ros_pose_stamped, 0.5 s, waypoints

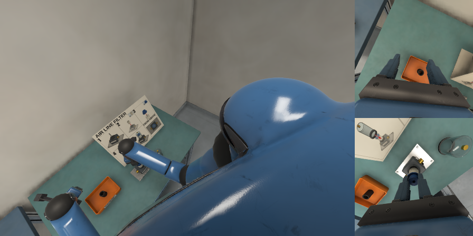R 436 -39 973, 0 0 -100, -40 -91 0, 23. L 461 286 1039, 44 24 -86, 47 -88 0, 69. Base. Camera 86 -49 1763, 46 -39 -80, -65 -76 0
right_pose: {position: {x: 0.4364, y: -0.0387, z: 0.9728}, orientation: {x: 0.978, y: -0.207, z: 0.001, w: 0.002}}
right_gripper: {position: 0.0232}
left_pose: {position: {x: 0.4610, y: 0.2856, z: 1.0395}, orientation: {x: -0.937, y: -0.234, z: -0.253, w: 0.063}}
left_gripper: {position: 0.0688}
base: {forward: 0.0000, left: 0.0000, turn_left: 0.000}

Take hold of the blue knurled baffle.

right_pose: {position: {x: 0.4367, y: -0.0377, z: 0.9704}, orientation: {x: 0.724, y: -0.689, z: 0.001, w: 0.001}}
right_gripper: {position: 0.0000}
left_pose: {position: {x: 0.4614, y: 0.2860, z: 1.0393}, orientation: {x: -0.937, y: -0.234, z: -0.253, w: 0.063}}
base: {forward: -0.0001, left: 0.0001, turn_left: 0.000}
